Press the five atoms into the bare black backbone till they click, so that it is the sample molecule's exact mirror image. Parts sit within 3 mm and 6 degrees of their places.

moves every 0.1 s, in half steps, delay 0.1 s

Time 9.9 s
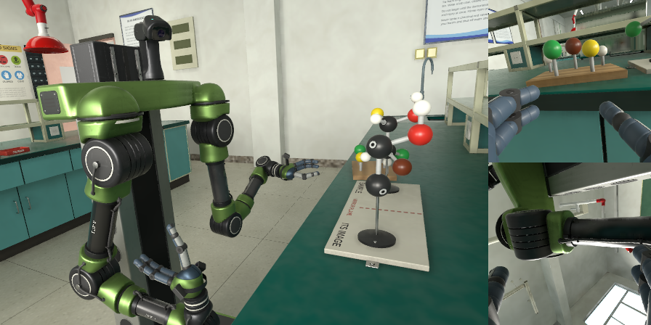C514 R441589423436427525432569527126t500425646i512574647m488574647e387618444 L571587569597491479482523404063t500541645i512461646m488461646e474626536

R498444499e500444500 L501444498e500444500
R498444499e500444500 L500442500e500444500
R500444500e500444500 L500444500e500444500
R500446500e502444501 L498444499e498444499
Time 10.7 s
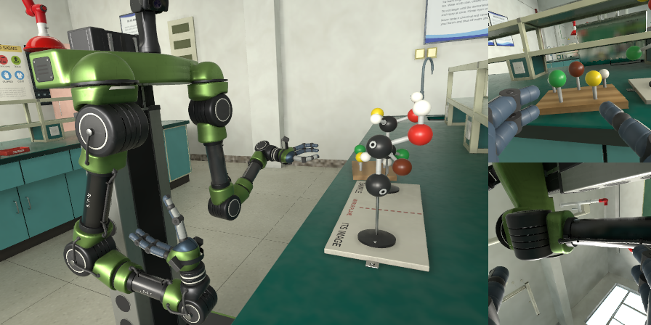C514 R441570423436427525432569527126t500425646i512574647m488574647e387600444 L571569569597491479482523404063t500541645i512461646m488461646e474608536

R498446499e500444500 L498444499e500444500
R498446499e500444500 L500444500e500444500
R498444499e500444500 L501442498e500444500
R500444500e500444500 L501442498e500444500
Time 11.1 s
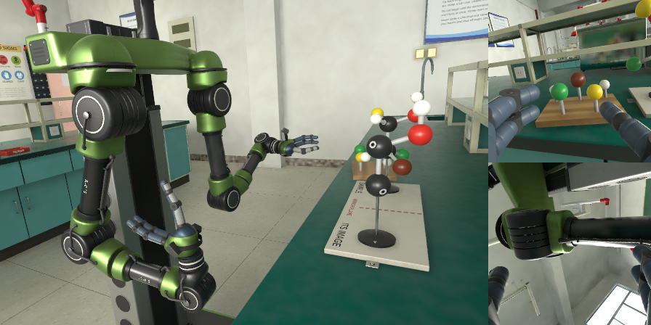C514 R441562423436427525432569527126t500425646i512574647m488574647e387591444 L571560569597491479482523404063t500541645i512461646m488461646e474599536

R500444500e500444500 L499442498e500444500
R500444500e500444500 L498444499e500444500
R498444499e500444500 L498444499e500444500
R498446499e500444500 L498446499e498444499
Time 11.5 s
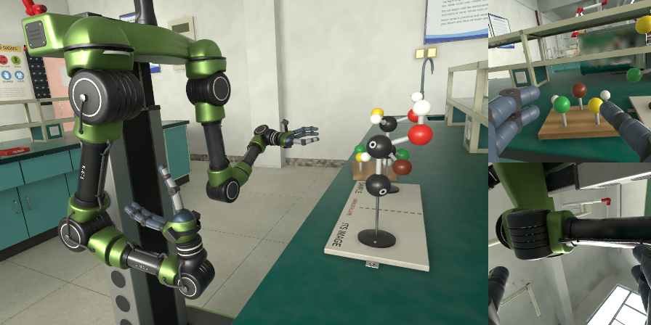C514 R441554423436427525432568527126t500425646i512574647m488574647e387584444 L571552569597491479482523404063t500541645i512461646m488461646e474592536

R498452499e502444501 L498452499e497444497
R498462499e504450499 L498460499e495450495
R498472499e502464499 L498472499e497462495
Re502480499 L498482499e499478498
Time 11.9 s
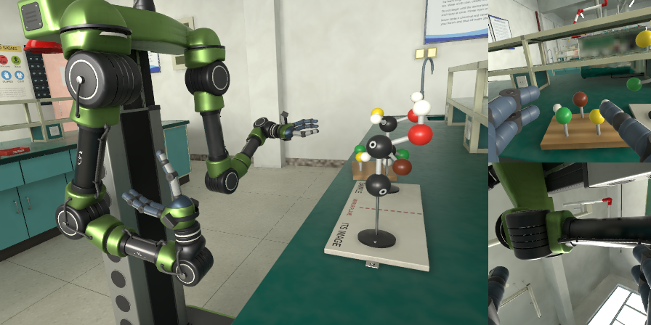C514 R441545423436427525432569527126t500425646i512574647m488574647e387573444 L571543569597491479482523404063t500541645i512461646m488461646e473582535

hold
hold
hold
L510502501499502502500
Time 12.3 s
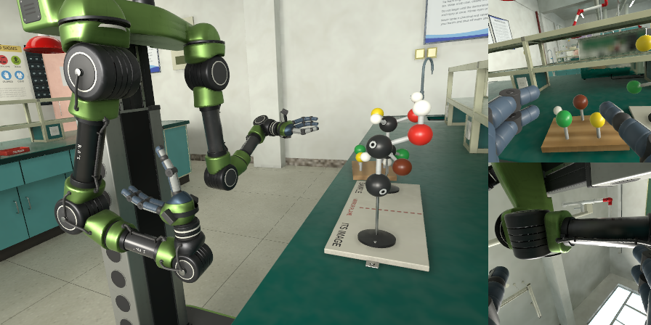C514 R441544423436427525432569527126t500425646i512574647m488574647e387572444 L570542569597491479482523404063t500541645i512461646m488461646e473581535

L523508500497504503500t500503500i500497500m500497500
L542516499490508506500
L554524498485510508500
L561530496481510509500
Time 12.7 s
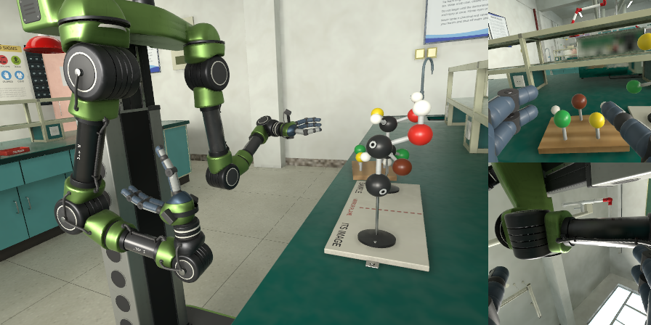C514 R441544423436427525432569527126t500425646i512574647m488574647e387572444 L575544569597492477479520404067t500543645i512458646m488458646e475580537

L560532494481510509500
L550528493484506506500
L537520494488504505500
L522512496
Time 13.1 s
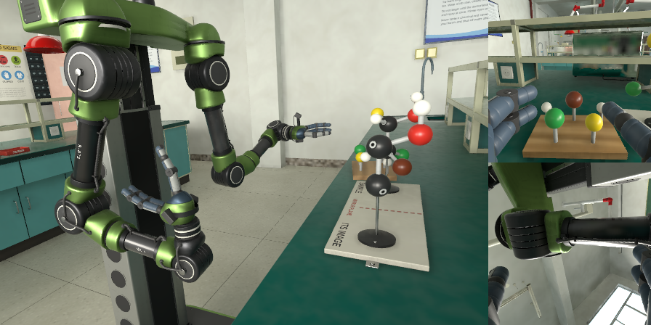C514 R441544423436427525432568527126t500425646i512574647m488574647e387572444 L585549568596494472473509404068t500543645i512458646m488458646e480580541

hold
hold
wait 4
L496496499
hold
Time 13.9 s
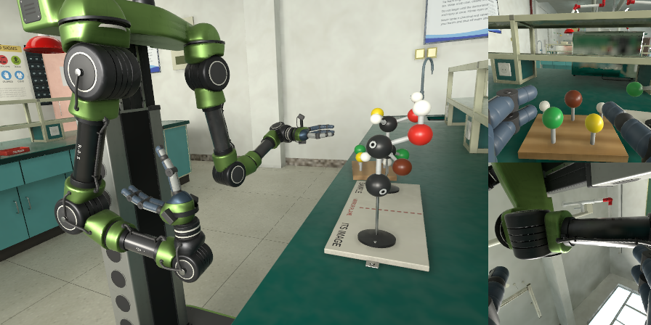C514 R441544423436427525432568527126t500425646i512574647m488574647e387572444 L586550568596495472473507404068t500543645i512458646m488458646e481579542

hold
hold
L508502502496500501500t500499500i500501500
L522508504488498505500t500495500i500503500m500503500
L540516507479498509500t500497500
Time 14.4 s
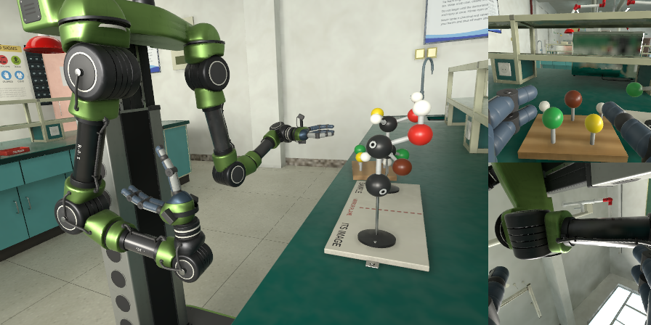C514 R441544423436427525432568527126t500425646i512574647m488574647e387572444 L587550568596495473473505404067t500542645i512459646m488458646e481579542

L552524508472496511500t500495500i500504500m500504500
L566532510465494513500t500500501i500501500m500501500
L573538508460494516500t500501500
L571538505462494517500t500502500
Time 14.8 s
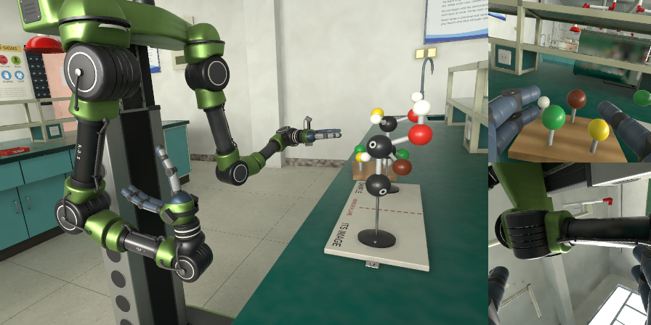C514 R441544423436427525432568527126t500425646i512574647m488574647e387572444 L597555570597497476475486404061t500540646i512461646m488461646e485579544

L564532501465496515500
L550526499472496511500
L536520497479498507500
L519512497488498505500
